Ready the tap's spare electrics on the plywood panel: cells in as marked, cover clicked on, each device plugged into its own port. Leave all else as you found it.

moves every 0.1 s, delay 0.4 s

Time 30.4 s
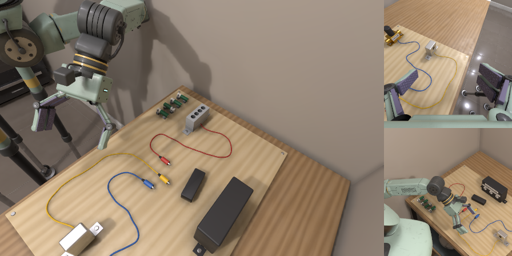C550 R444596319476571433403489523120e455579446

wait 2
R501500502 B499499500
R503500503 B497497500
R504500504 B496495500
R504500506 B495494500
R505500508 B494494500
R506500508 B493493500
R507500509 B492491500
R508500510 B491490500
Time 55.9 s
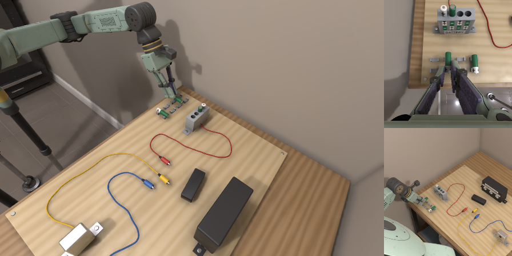C550 R492620395542586471433508427013e392598453

R512489484532531483500
R512489484533530484500e511480497
R512489483535530485500e512477495
R511489483537528487500e514472493
R511488481539527488500e516467491
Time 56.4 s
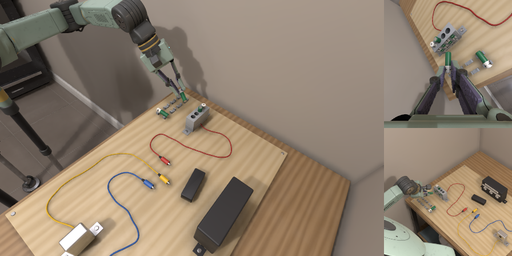C550 R499612387559580488419559492013e397588452

R511490481539525489500e517463487
R511491480540524491500e518460484
R509491480539522493500e518460481
R508493482537518494500e519465479
R506503487528513496500
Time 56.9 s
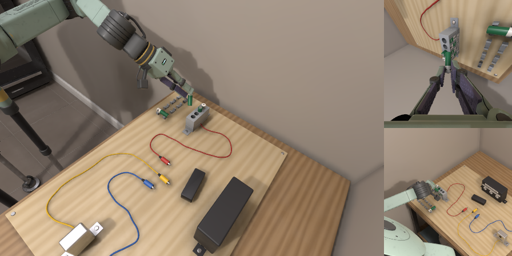C550 R505606377576565504452551572013e405571447

R504513491518508498500
R502515496509504499500
R500512499
R499507500
hold
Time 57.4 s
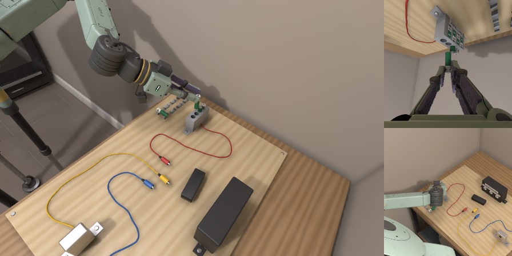C550 R509606369585551514482502598013e414557438

hold
R500500500
hold
hold
hold
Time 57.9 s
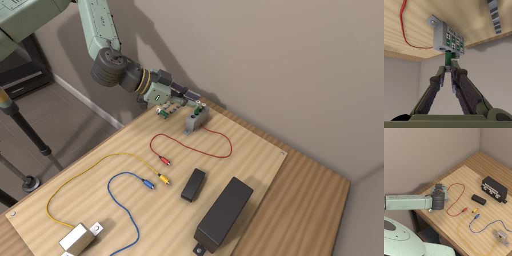C550 R509609368585550514483500599013e416558437

R500501500
R500502500
R500504500
R500505500
R500505500
